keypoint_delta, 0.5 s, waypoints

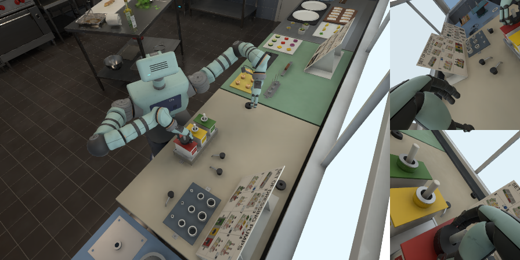R -111 879 667, 0 100 1, 97 0 -26, 42, tips 12 12 104, 20 66 105, 6 67 105. L 246 769 807, 0 100 0, 15 0 99, 46, tips 13 -10 104, 20 -68 106, 5 -68 105. Base. Camera 1019, -5 77 64, 100 7 0

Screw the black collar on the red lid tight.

R502501501549500528452499467t504520496i499490499m500491498 L501500500499500496500500505t500500500i500500500m500501499 B500500500
